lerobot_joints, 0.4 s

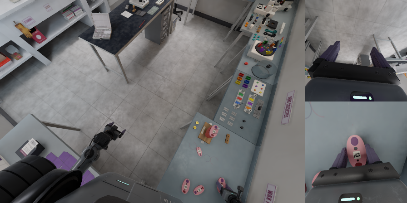R joints 12 67 -117 69 33 -6 -80, 98 -570 16, 34 0 -94, -2 -100 0, 55. L joints -52 14 0 128 0 -50 1, 230 291 183, 44 5 -90, 19 97 15, 94. Torso joints 657. Base. Camera 213 18 985, 34 11 -93, 32 -95 0
{"right_j1.pos": 12.5, "right_j2.pos": 67.0, "right_j3.pos": -117.4, "right_j4.pos": 69.5, "right_j5.pos": 32.6, "right_j6.pos": -5.8, "right_j7.pos": -80.4, "right_grip.pos": 59, "left_j1.pos": -51.8, "left_j2.pos": 14.1, "left_j3.pos": 0.1, "left_j4.pos": 127.7, "left_j5.pos": -0.3, "left_j6.pos": -50.2, "left_j7.pos": 0.6, "left_grip.pos": 100, "t1.pos": 657.4, "forward.pos": 0.0, "left.pos": 0.0, "turn_left.pos": 0.0}

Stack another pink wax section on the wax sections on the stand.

{"right_j1.pos": 14.9, "right_j2.pos": 71.9, "right_j3.pos": -117.5, "right_j4.pos": 76.4, "right_j5.pos": 31.4, "right_j6.pos": -6.5, "right_j7.pos": -83.4, "right_grip.pos": 48, "left_j1.pos": -51.8, "left_j2.pos": 14.0, "left_j3.pos": 0.0, "left_j4.pos": 127.8, "left_j5.pos": -0.2, "left_j6.pos": -50.2, "left_j7.pos": 0.5, "left_grip.pos": 100, "t1.pos": 657.2, "forward.pos": 0.1, "left.pos": 0.0, "turn_left.pos": 0.0}
